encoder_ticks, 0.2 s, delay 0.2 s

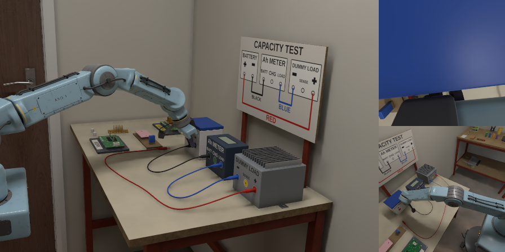R joints -24 69 -6 47 -19 49 14, 791 264 59, 42 0 -91, 0 -100 0, 10. Torso joints 515. Base. Camera 183 -1134 551, 38 89 -27, 92 -39 3
1773,2830,1980,2580,1834,2601,2208,10,515,0,0,2048

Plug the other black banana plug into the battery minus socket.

1772,2827,1980,2589,1835,2592,2212,26,515,0,0,2048
